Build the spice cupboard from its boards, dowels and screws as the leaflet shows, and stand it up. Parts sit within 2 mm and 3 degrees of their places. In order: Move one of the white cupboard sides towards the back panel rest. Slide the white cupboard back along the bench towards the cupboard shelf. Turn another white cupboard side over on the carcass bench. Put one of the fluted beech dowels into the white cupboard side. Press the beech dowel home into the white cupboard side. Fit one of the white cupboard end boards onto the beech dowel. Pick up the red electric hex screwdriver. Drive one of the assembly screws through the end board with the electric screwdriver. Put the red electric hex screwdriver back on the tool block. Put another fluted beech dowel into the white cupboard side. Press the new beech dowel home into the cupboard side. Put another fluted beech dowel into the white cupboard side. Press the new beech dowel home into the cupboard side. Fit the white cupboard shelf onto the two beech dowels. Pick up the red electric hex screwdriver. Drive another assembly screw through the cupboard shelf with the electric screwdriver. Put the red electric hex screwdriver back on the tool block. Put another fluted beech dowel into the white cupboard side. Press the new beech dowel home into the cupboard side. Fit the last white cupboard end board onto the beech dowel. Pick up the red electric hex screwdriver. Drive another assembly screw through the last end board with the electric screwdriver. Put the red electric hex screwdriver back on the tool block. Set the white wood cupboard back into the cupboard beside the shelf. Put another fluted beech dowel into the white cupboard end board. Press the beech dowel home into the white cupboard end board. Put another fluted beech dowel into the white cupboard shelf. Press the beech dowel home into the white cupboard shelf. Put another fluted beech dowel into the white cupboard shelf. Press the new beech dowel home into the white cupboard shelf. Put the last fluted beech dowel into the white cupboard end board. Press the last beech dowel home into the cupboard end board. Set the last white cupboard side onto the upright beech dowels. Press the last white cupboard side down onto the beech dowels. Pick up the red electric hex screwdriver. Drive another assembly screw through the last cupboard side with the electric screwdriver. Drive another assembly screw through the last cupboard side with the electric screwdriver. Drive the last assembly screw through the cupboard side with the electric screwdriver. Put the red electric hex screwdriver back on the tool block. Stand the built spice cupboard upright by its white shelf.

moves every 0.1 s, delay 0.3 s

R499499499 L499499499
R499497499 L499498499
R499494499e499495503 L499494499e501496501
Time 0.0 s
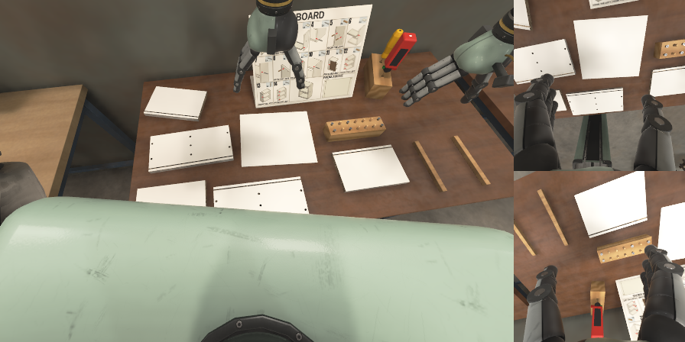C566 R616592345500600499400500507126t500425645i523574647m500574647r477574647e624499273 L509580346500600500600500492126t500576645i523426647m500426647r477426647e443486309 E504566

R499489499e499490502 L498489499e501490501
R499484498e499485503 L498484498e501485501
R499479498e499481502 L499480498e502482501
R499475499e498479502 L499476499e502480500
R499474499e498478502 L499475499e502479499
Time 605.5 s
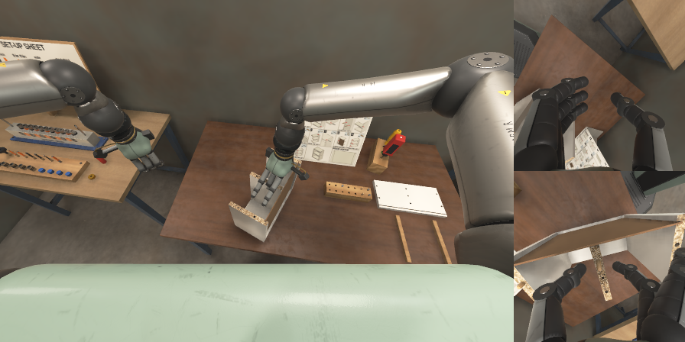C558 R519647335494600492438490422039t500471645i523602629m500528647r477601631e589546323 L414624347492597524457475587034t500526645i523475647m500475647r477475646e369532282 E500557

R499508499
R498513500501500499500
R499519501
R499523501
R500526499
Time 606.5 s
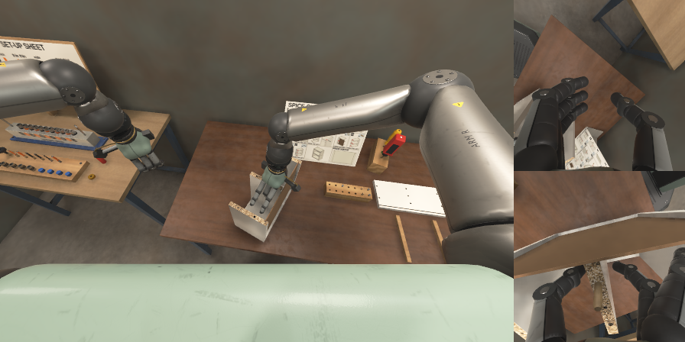C558 R518663336501600499438500422039t500471645i523602629m500528647r477601631e581554325 L414624347492597524457475587034t500526645i523475647m500475647r477475646e369532282 E500557

R501508499
R501509498
R501508499
R502509499
R502511499
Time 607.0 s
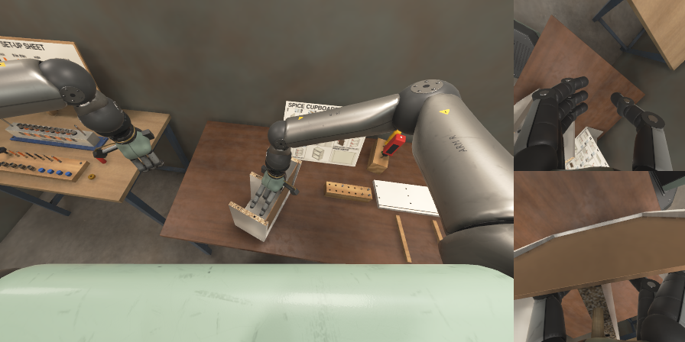C558 R518669336500600499438500422039t500471645i523602629m500528647r477601631e579558325 L414624347492597524457475587034t500526645i523475647m500475647r477475646e369532282 E500557

R502512499
R502513498
R502514498
R502514498
R502515498
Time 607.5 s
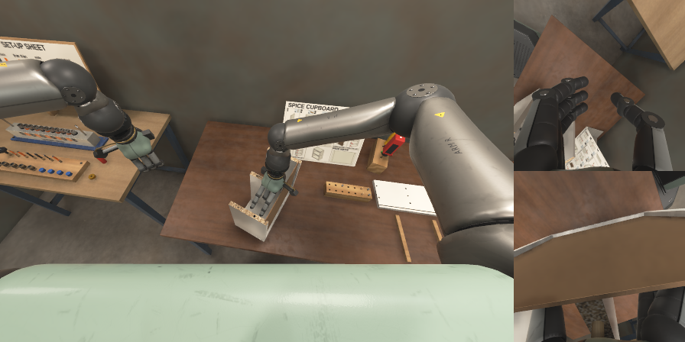C557 R517672337500600500438500422039t500471645i523602629m500528647r477601631e579560326 L414624348492597525457475587034t500526645i523475647m500475647r477475646e369532283 E500557

R502516498
R502516498
hold
hold
R503515497
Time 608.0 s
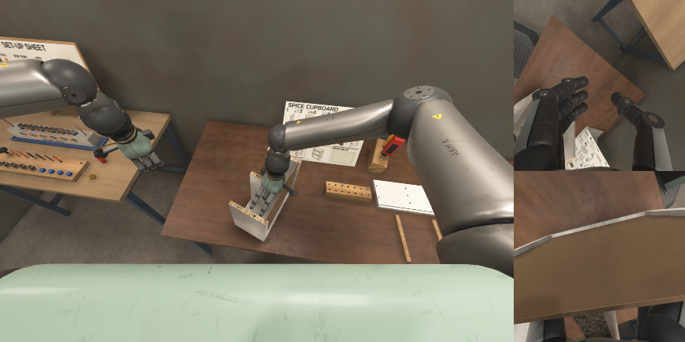C557 R517673337500600500438500422039t500471645i523602629m500528647r477601631e579561326 L414624348492597525457475587034t500526645i523475647m500475647r477475646e369532284 E500557

R503516497
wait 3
R503508498
R502499498
R502489498
R501476498
R501462497
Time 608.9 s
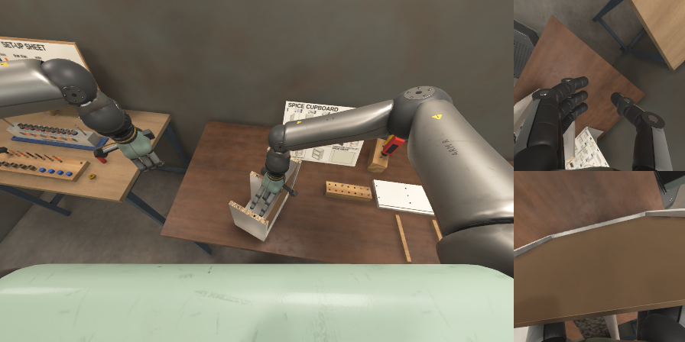C557 R517673337500600499438500421039t500471645i523602629m500528647r477601631e579561326 L414624348492597524457475587034t500526645i523475647m500475647r477475646e369532284 E500557

R501454497e507471500
R501454498e505470500
R501458499e504473499
R500469500500500500500e502479499
R500480500e499483499
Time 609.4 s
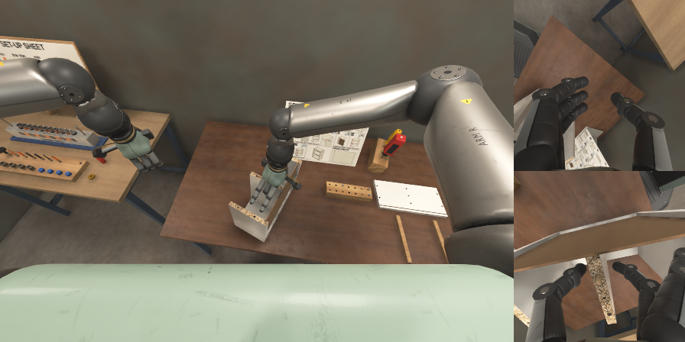C558 R518655336500600500438500422039t500471645i523602629m500528647r477601631e582552325 L414623347492597525457475587034t500526645i523475647m500475647r477475646e369531282 E500557

R501490499e497489500
R501496498
hold
hold
hold
